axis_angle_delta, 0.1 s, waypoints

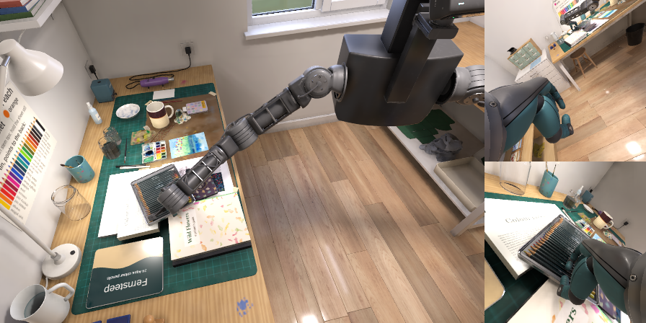R 383 -758 799, -1 1 -100, -78 -63 0, 6, tips 18 32 106, 18 62 107, 6 44 71, -10 40 64. L 402 403 985, -1 0 -100, -35 94 0, 6, tips 18 -32 107, 18 -63 108, 6 -44 74, -10 -40 66. Base. Camera 889 -385 1678, -66 -11 -75, -12 99 -5

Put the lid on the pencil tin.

right position: 0.0 0.0 0.1; gripper: 0.6; thumb: 0.0 0.0 0.0; index: 0.0 0.0 0.0; middle: 0.0 0.0 0.3; ring: 0.0 0.0 0.1
left position: 0.0 0.0 0.0; rotation: -0.48 -0.68 0.56 0.4; gripper: 0.7; thumb: 0.0 0.0 0.0; index: 0.0 0.0 0.0; middle: 0.0 0.0 0.0; ring: 0.0 0.0 0.0
base: 0.0 0.0 0.0
